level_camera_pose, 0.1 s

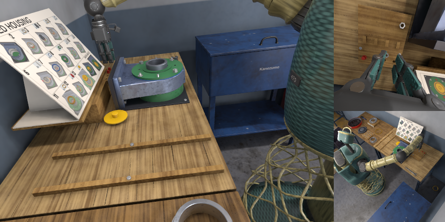R -314 304 963, 1 100 0, -4 0 -100, 26. Base. Camera 1266, -5 55 83, 100 9 0
R421576491501600500496500400026 B500500500

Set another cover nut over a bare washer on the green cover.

R419586492500600501492501400026
